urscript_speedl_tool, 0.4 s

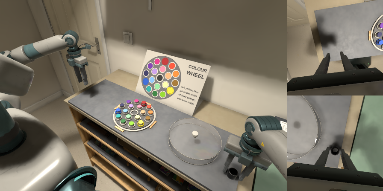R 342 621 313, 0 100 0, 81 0 -58, 48. L -376 517 826, 0 100 0, 81 0 -58, 44. Base. Camera 664, -1 61 80, 100 1 0

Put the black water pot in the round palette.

speedl(in_tool([0.000, 0.000, 0.001, 0.00, 0.00, 0.00]), a=5) # right
rq_move(210) # right
speedl(in_tool([0.000, 0.000, 0.000, 0.00, 0.00, 0.00]), a=5) # left
rq_move(168) # left
set_base([0.000, 0.000, 0.000])
